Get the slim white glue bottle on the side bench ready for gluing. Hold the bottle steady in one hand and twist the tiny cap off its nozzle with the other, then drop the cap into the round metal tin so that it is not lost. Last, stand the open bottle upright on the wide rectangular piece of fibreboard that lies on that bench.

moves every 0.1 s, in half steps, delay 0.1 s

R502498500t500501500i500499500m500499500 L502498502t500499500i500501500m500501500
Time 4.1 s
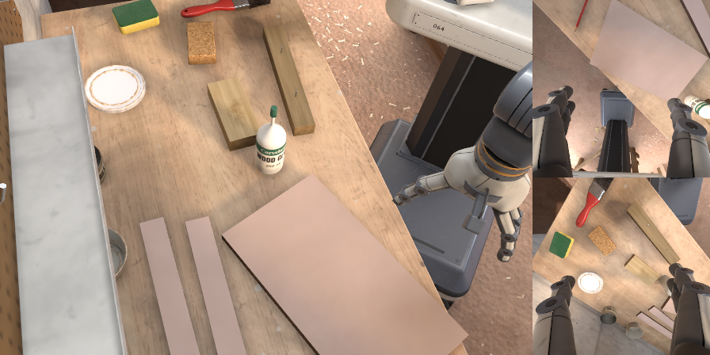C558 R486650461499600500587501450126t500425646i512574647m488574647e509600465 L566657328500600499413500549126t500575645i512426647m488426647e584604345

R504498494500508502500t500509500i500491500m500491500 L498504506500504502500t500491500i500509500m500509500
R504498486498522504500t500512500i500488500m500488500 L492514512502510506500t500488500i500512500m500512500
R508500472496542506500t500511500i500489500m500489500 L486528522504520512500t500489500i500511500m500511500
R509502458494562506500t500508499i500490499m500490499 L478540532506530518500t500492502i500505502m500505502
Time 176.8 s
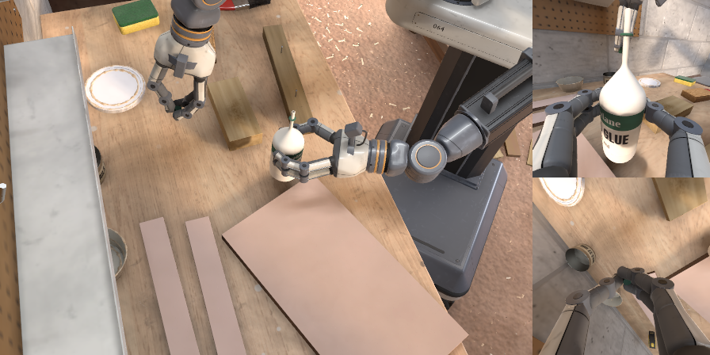C558 R461678393471595486593524472000t500495644i512503645m488510646e499625415 L514693382402509518518502598042t500531644i512473646m488472646e595681384

R402532495472548512500 L515486448
R408534495470548512500 L515490446
R414538495468548510500 L515494446
R422540497466548510500 L515498448
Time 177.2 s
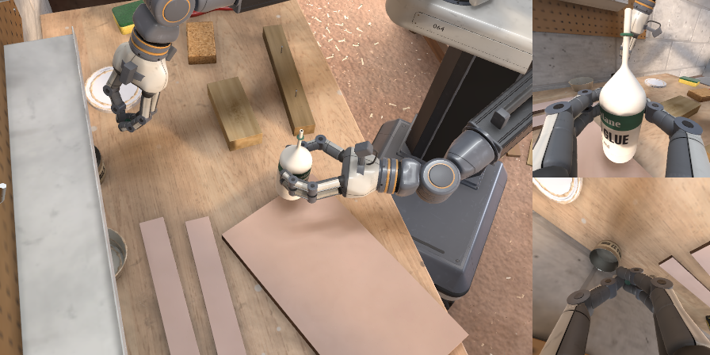C558 R442684392459589480578522442000t500497644i512501645m488509646e490632416 L517692372402509518518502598042t500531644i512473646m488472646e596680377

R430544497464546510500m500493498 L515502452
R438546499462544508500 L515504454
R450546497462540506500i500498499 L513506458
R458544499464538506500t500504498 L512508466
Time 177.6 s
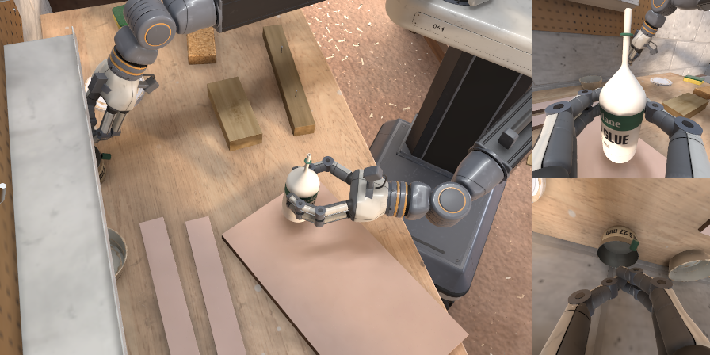C558 R425695391445579473551505414000t500499643i512501645m488506646e481648419 L519694360402509518518502598042t500531644i512473646m488472646e598681366

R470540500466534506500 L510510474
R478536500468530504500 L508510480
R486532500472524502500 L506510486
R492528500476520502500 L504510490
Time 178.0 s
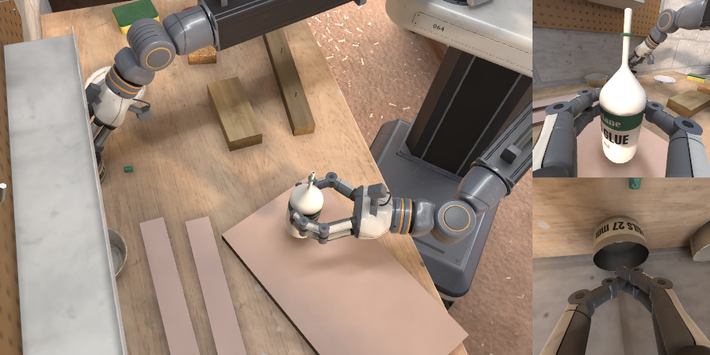C558 R419704391437571469531486406000t500499643i512501645m488506646e481659421 L520696355402509518518502598042t500531644i512473646m488472646e598684361

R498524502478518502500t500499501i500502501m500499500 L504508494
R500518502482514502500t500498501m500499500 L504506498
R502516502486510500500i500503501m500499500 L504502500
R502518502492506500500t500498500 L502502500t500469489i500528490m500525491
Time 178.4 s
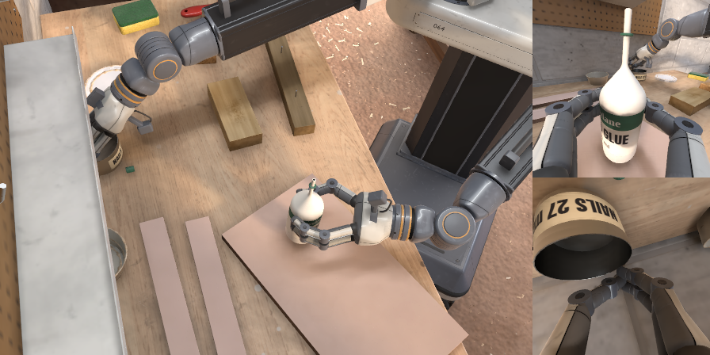C558 R418706391432565466521473406000t500498644i512502645m488507646e483665423 L521698355402509518518502598042t500531644i512473646m488472646e598686360

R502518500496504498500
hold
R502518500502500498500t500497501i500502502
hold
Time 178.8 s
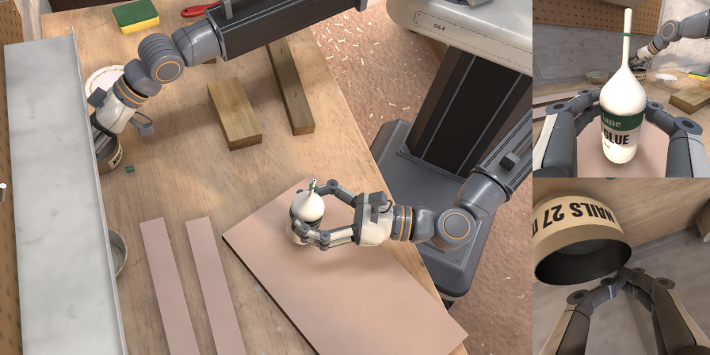C558 R418707391431563466519470407000t500498643i512503644m488506646e483666423 L521699355402509518518502598042t500531644i512473646m488472646e598686360

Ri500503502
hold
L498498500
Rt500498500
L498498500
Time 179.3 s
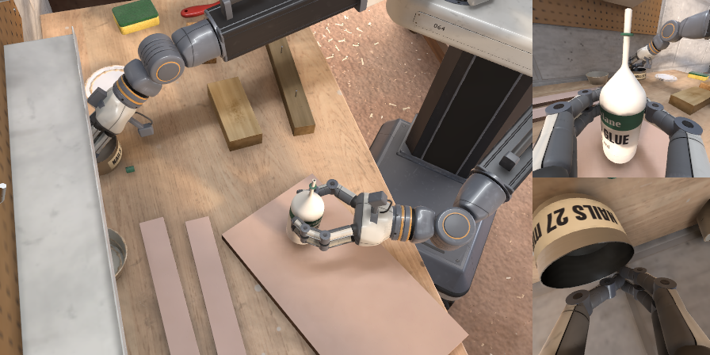C558 R418707391430563466519470407000t500496644i512508646m488506646e483666423 L521699354402509518518502598042t500531644i512473646m488472646e598686360

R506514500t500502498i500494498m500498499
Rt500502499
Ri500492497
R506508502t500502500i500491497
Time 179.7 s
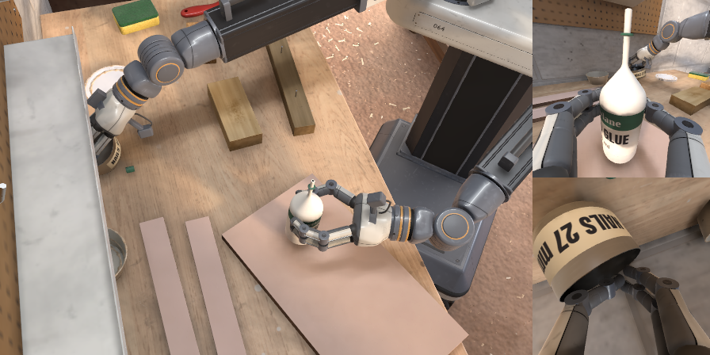C558 R418707391430563466519470407000t500496643i512511648m488505646e483666423 L520699354402509518518502598042t500531644i512473646m488472646e598686360

R506504502
R504496502t500502500
R504490502t500502500
R502484502t500503499i500493498
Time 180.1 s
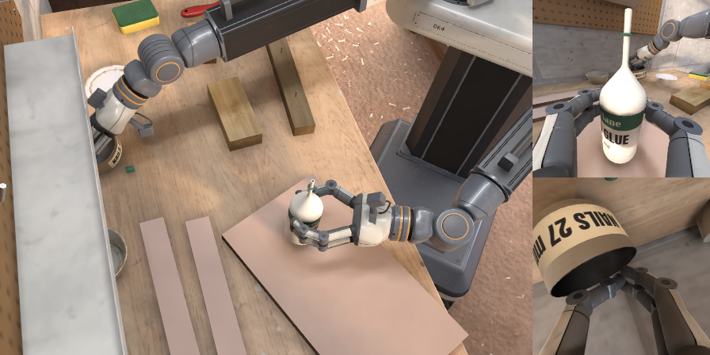C558 R418707391431564466519470406000t500497643i512507646m488505646e483666423 L520699354402509518518502598042t500531644i512473646m488472646e598686360

R502478500t500504499m500498499
R502472500502498500500t500505498i500494498m500497499
R504470500504494500500t500506498
R510466502510488500500t500503499i500496498m500498499
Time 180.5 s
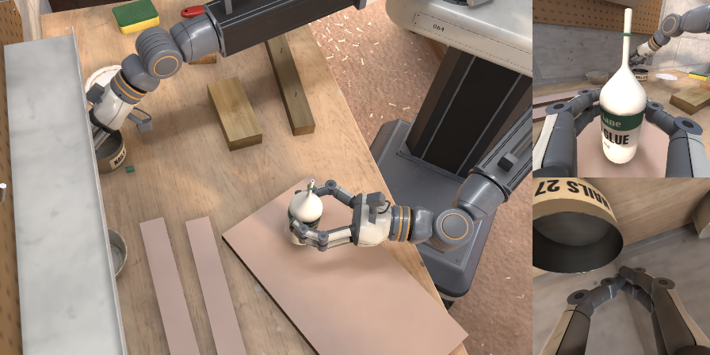C558 R419702391432565466520472406000t500498644i512505646m488506646e483661423 L520699354402509518518502598042t500531644i512473646m488472646e598686360

R516454504518480500500t500500501i500498499m500500499
R526446504526470498500m500500499
R536444504532462496500t500501500m500499500
R548446503538458496500m500499500
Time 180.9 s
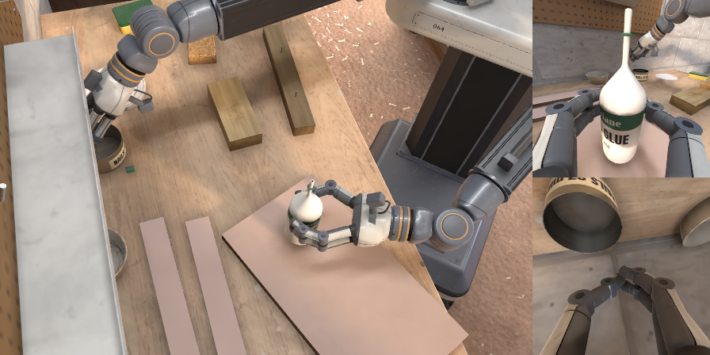C558 R423693391440572465539488409000t500497645i512505646m488507646e483649424 L520699354402509518518502598042t500531644i512473646m488472646e598686360

R560446505542452495500i500497499
R570446505544448495500
R578448505546446495500
R580454505546448495500
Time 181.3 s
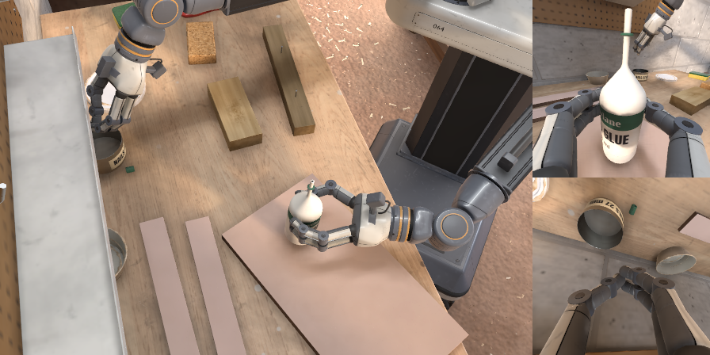C558 R438683392455584471569512428000t500497645i512505647m488507646e488635421 L520699354402509518518502598042t500531644i512473646m488472646e598686360

R576460505542452495500
R564468503534462496500
R548476503524472496500
R530486502514484498500
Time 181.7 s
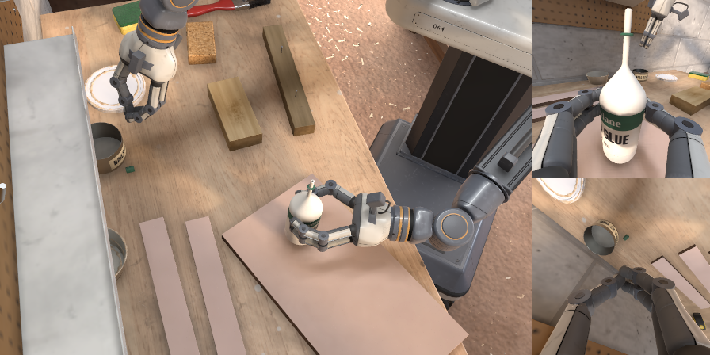C558 R451677392465592481586524455000t500497645i512505647m488507646e494626416 L520699354402509518518502598042t500531644i512473646m488472646e598686360

R514492504506494500500
R504496502502498500500
hold
R502496500
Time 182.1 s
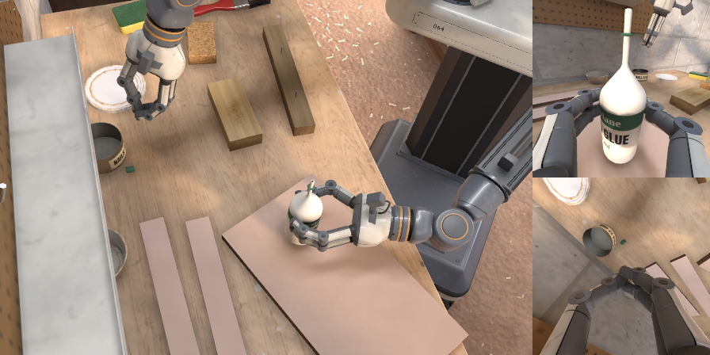C558 R452676392466592483588525459000t500497645i512505647m488507646e495625416 L520699354402509518518502598042t500531644i512473646m488472646e598686360

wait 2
R504494502
hold
R504496502
hold
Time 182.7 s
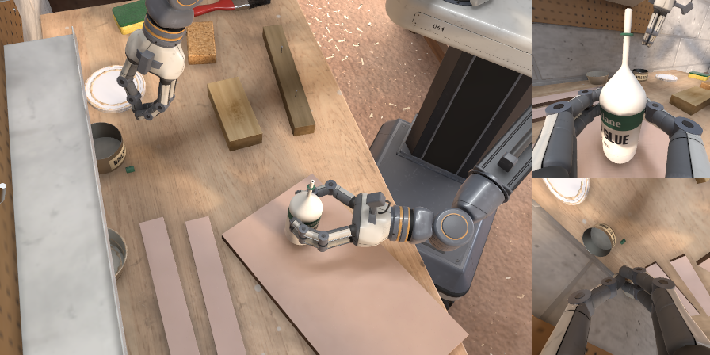C558 R453676392466592483588525459000t500497645i512505647m488507646e495625416 L520699354402509518518502598042t500531644i512473646m488472646e598686360

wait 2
Rt500491504i500507503m500508503
Rt500467509i500520506m500521506
Rt500450507i500547505m500544506
Rt500444499i500561498m500550501
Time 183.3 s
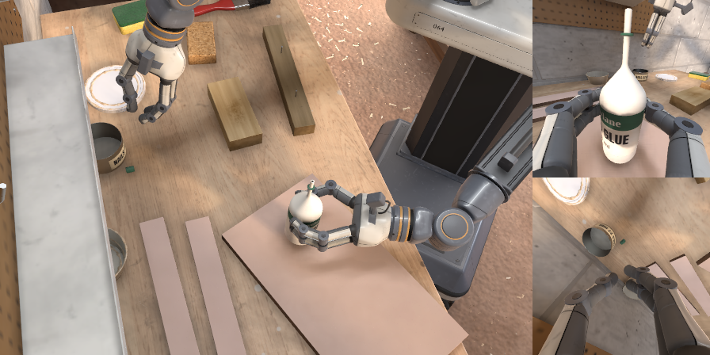C558 R453676392466592483588525459023t500478652i512517651m488519651e495625416 L520699354402509518518502598042t500531644i512473646m488472646e598686360

Ri500544495m500546495
Rt500476493i500527493m500529493
Rt500486495i500512496m500516495
hold
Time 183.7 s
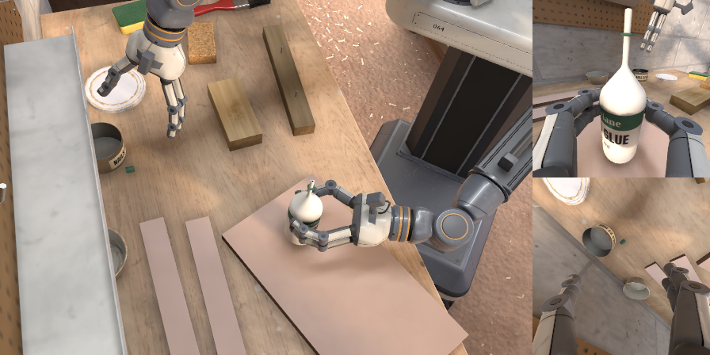C558 R453676392466592483588525459126t500428647i512571648m488571647e495625416 L520699354402509518518502598042t500531644i512473646m488472646e598686360

Rt500501498i500498499m500498499
R504498502498504500500t500511500i500489500m500489500
R504500504496506500500i500489500m500488500
R504504504496510500500t500511499i500490499m500489499
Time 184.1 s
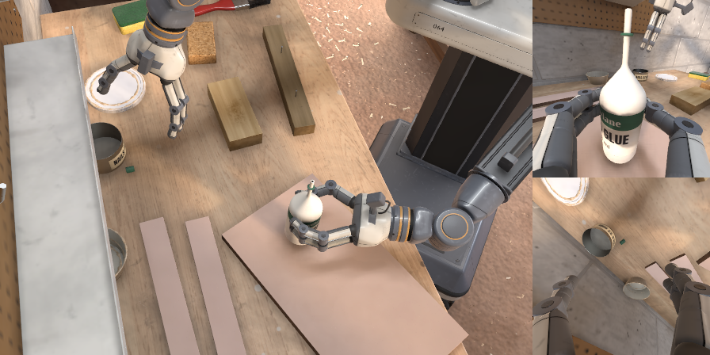C558 R453677392465592483587524457112t500435646i512564647m488563647e495625416 L520699354402509518518502598042t500531644i512473646m488472646e598686360

R504506504494512500500t500508499i500490499m500489499
R506508504492514498500i500489500m500489500
R506510506492518498500t500505500i500488500m500488500
R504514506490522498500t500506500i500488500m500487500
